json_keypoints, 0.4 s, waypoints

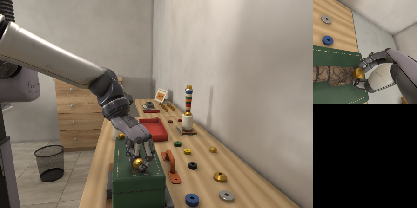R 483 -378 943, 0 1 -100, 71 -71 -1, 24, tips 12 21 105, 21 57 105, 4 58 106, -9 35 47. Base. Camera 454 -783 1168, 17 96 -21, 99 -17 2
{"arm": {"points": [483.3, -379.1, 1063.2, 467.3, -362.5, 943.4, 498.5, -393.5, 943.0], "thumb": [12.1, 21.0, 104.9], "index": [20.7, 57.5, 105.2], "middle": [4.4, 57.8, 105.7], "ring": [-9.0, 35.3, 47.3]}, "base": [0.0, 0.0, 0.000]}

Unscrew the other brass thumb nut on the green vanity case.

{"arm": {"points": [484.8, -377.7, 1062.6, 489.5, -355.7, 942.6, 479.2, -399.0, 942.5], "thumb": [12.3, 21.2, 104.9], "index": [20.7, 57.1, 105.1], "middle": [4.4, 57.4, 105.6], "ring": [-9.0, 34.3, 51.3]}, "base": [0.3, 0.7, 0.000]}
